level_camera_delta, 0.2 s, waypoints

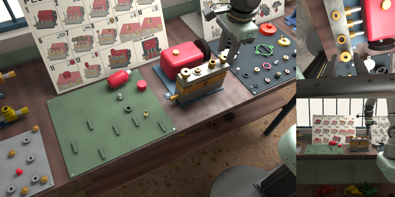R 231 477 521, 0 100 0, -33 0 94, 36. Camera 621, 1 80 60, 100 -1 0

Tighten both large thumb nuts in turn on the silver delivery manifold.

R490486495500469499500
